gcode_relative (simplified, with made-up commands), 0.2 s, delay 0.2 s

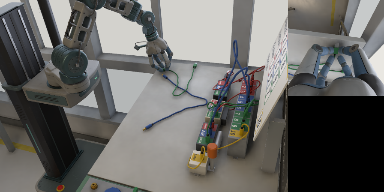R 470 264 882, 26 4 -97, 58 80 19, 22, tips 0 -21 158, 21 0 158, 0 20 157, -20 0 157. Base. Camera 938 -900 1634, -37 72 -59, 92 38 -12

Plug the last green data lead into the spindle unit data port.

G91 G1 X-17.3 Y-11.6 Z-0.5 A-0.3 B2.8 C-3.2 S6.8
M100 (index) -1.1 0.0 -0.1
